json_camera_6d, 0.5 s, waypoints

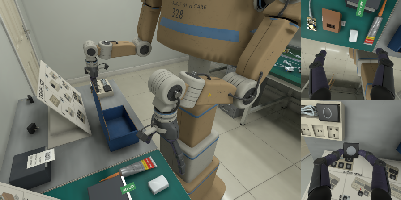R -321 -72 1036, -12 76 64, 44 62 -65, 37, tips 0 -26 146, 0 27 146. L 40 163 548, 2 83 56, -65 -42 64, 126, tips 0 75 146, 0 -74 147. Base. Camera 1480, -1 -83 -56
{"right": {"position": [-0.321, -0.072, 1.036], "rotation": [0.889, -0.206, 0.408, 0.442, 0.618, -0.650], "gripper": 0.037, "thumb": [0.000, -0.026, 0.146], "index": [0.000, 0.027, 0.146]}, "left": {"position": [0.040, 0.163, 0.548], "rotation": [-0.763, 0.374, -0.528, -0.646, -0.421, 0.636], "gripper": 0.126, "thumb": [0.000, 0.075, 0.146], "index": [0.000, -0.074, 0.147]}, "base": [0.000, 0.000, 0.000]}

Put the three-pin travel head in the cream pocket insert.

{"right": {"position": [-0.337, -0.097, 1.108], "rotation": [0.858, -0.489, 0.156, 0.430, 0.519, -0.739], "gripper": 0.023, "thumb": [0.000, -0.017, 0.143], "index": [0.000, 0.012, 0.142]}, "left": {"position": [0.040, 0.163, 0.548], "rotation": [-0.763, 0.374, -0.528, -0.646, -0.421, 0.636], "gripper": 0.126, "thumb": [0.000, 0.075, 0.146], "index": [0.000, -0.074, 0.147]}, "base": [0.000, 0.000, 0.000]}
